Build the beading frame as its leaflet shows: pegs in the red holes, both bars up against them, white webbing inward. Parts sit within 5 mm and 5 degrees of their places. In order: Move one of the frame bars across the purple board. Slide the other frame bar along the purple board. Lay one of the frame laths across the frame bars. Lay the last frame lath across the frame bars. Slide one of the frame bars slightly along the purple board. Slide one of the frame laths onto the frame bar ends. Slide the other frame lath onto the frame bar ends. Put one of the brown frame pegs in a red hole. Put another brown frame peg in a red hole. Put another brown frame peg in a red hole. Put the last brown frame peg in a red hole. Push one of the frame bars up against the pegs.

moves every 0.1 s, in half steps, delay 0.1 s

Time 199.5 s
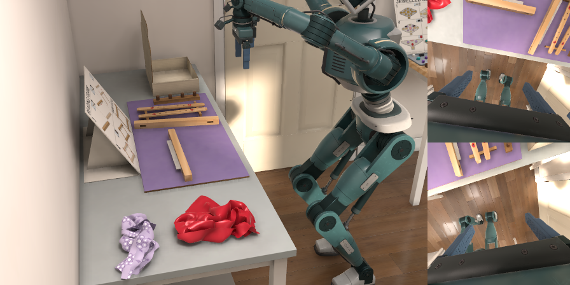C529 R531669763500600500483500598110e586607814 L522657674500600500483500598110e576614622

hold
B504502502
B514506508
B528511516
B541517523
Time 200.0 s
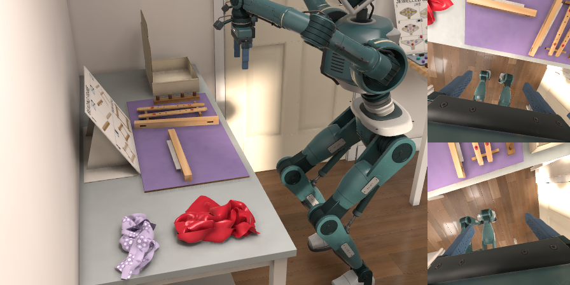C529 R528668759500600500481500598110e583607812 L520656670499600500481500598110e574614620

B550521527
B555523530
B555523531
B552522529
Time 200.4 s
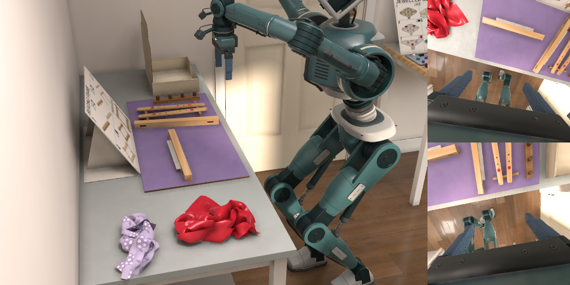C529 R501669733500600500472500596110e550607790 L501657644500600500472500596110e560614598

B545520525
B534515519
B522509513
hold
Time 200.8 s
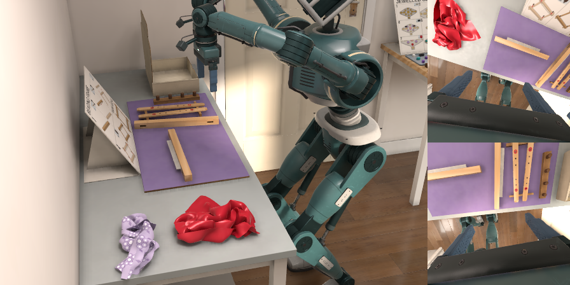C529 R485669715500600500466500594110e530607775 L491657626500600501466499594110e553614584

hold
hold
hold
hold
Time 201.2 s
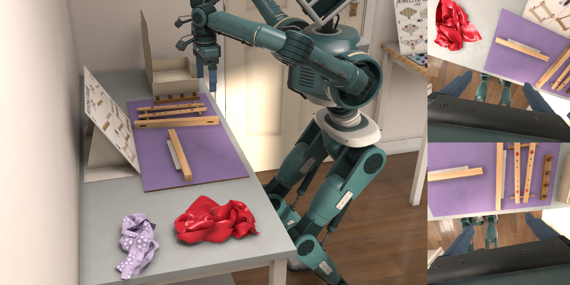C529 R486668716500600500466500594110e530607775 L492656626500600500466500594110e553614584

hold
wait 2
R499500502
R497498509498504501500
R491498519498508501500
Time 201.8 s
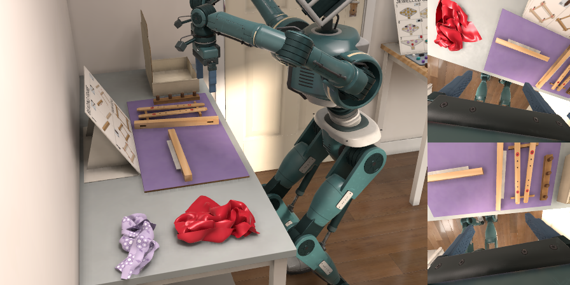C529 R485669715500600500466500594110e530607775 L491657626500600500466500594110e553614584

R488498529496512501500e513506517
R486496536495514504500e522508523
R484498544495518504500e523514528
R483500553494520502500e522522533
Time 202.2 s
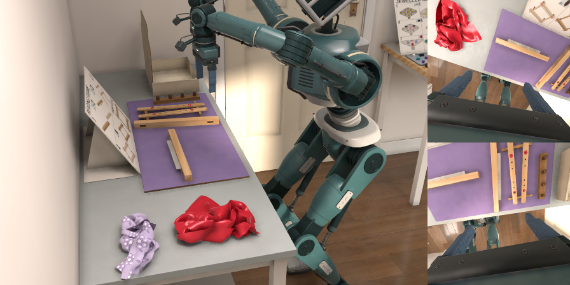C529 R483668721499600497474502596110e533609779 L491657626500600500466500594110e553614584

R483504560492522500500e526526536
R484510563489524499500e529532539
R486516565487526500500e529538539
R487522567487526498500e527546542
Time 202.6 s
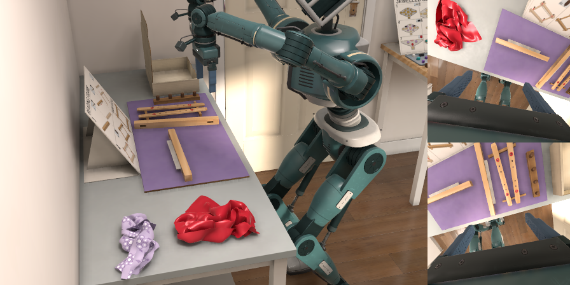C529 R479669735497599490492510599110e540617789 L491657626500600500466500594110e553614584

R490530564486524496500e522552539
R492542557486524494500e519560536
R496552547483522493500e514566531
R495558537483520491500e506572527
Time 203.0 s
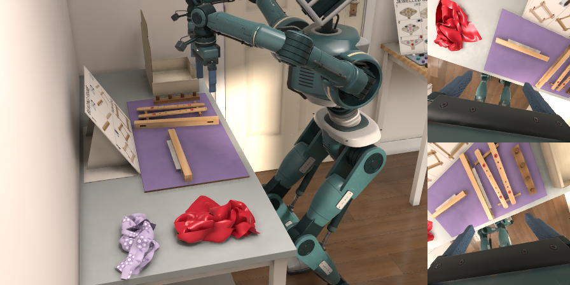C529 R477676747497598480509520598110e544626796 L491657626500600500466500594110e553614584

R496564522484516488500e496574520
R496572507485512486500e487572512
R493576492485506486500e479576506
R493574477487502485500e470574499
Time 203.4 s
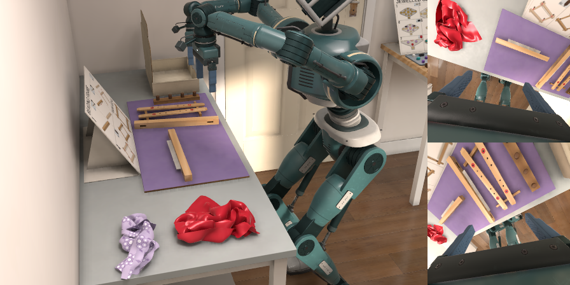C529 R477689752502595468523531592110e544642800 L491657626500600500466500594110e553614584

R493572462490498486500
R492568452493496485500e457560484 Le500502500
R491562442496492487500
R488556433499486490500e440548466
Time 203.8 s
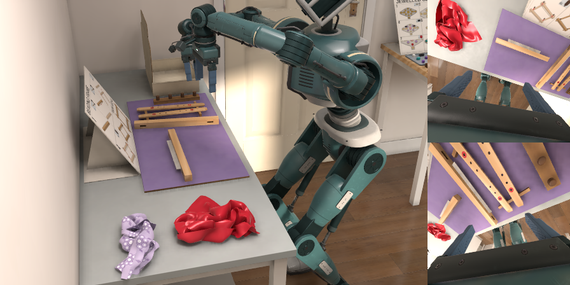C529 R475705746512591460526536590110e537656799 L491657626500600500466500594110e553614584

R491554430503484491500e440536462
R491540436506484494500e442520459
R490532438509484495500e444506459
R488524445512482498500e445500456
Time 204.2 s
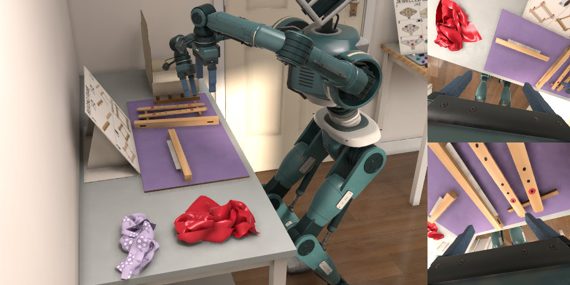C529 R472716730524590465517532593110e521664788 L491657626500600500466500594110e553614584

R487516450515482500500e449494455
R487512456515484502500e453486456
R485508465518486505500e461480460
R486502473518486505500e463478459
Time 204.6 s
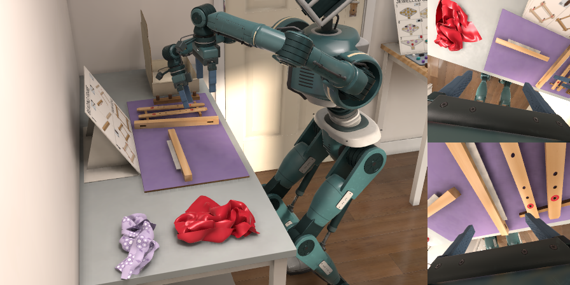C529 R470720721528593476507523597110e513663781 L491656626500600500466500594110e553614584

R483498480517488507500e468474464
R483496484517490507500e473476466
R484494488515492508500e476476470
R486494494514492506500e480478475
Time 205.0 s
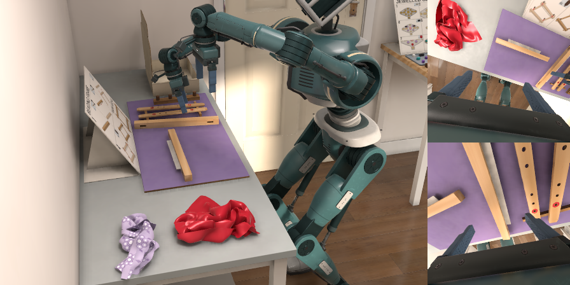C529 R466719716525596491497510599110e506658773 L491657626500600500466500594110e553614584

R487494498512494505500e488480481 Le502500499
R489494497507496504500e492486486
R493496498505498503500e495490491
Re496492493
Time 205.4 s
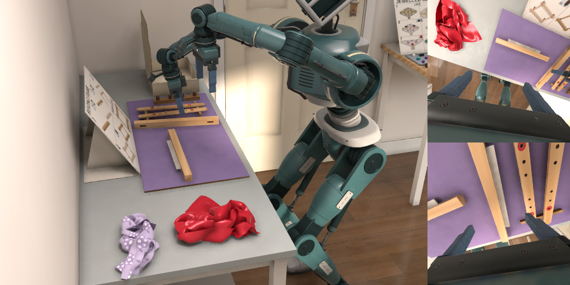C529 R463718715522598501492501600110e503654769 L491657626500600500466500594110e553614584

R498500501502500501500
hold
hold
R498502499500500500487 L524508482500496500500
